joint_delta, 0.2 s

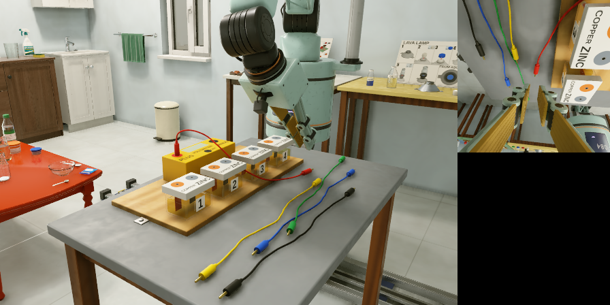R joints -19 60 78 19 77 18, 700 350 104, -62 11 -78, -16 -99 -2, 19. Torso joints 160. Camera 1572 746 388, -77 -55 -32, -59 81 0

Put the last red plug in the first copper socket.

R505537468518547511511
